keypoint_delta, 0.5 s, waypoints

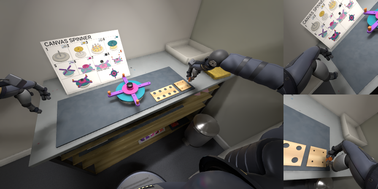R 307 428 531, 0 100 0, -9 0 100, 6, tips 15 36 124, 24 55 125, 6 58 125, -10 40 60, -21 40 54. L -387 327 253, 0 100 0, 20 0 -98, 49, tips 15 -15 125, 24 -79 125, 7 -79 126, -10 -41 66, -21 -39 59. Base. Camera 1362, 0 74 68, 100 0 0

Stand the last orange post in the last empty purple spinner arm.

R400470490502500506498500494t502514495i498493497m500494497r500501497l500501497 L500500499501500496499500505t500500500i500501500r500500500l500499499 B500500500
